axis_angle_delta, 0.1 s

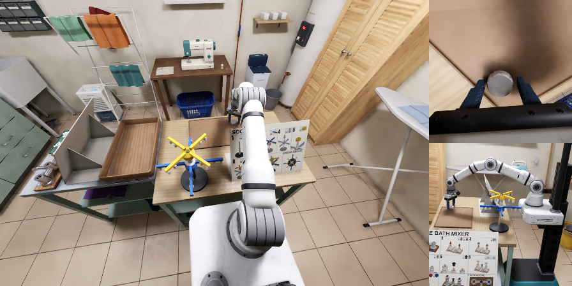R 752 -127 35, 0 0 -100, 57 82 0, 59. Base. Head -9 51. Camera -1 138 756, 62 -10 -78, -16 -99 0

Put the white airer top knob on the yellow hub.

position: 0.0 0.0 0.0; gripper: 1.9
base: 0.0 0.0 0.0
head: 0.1 0.0
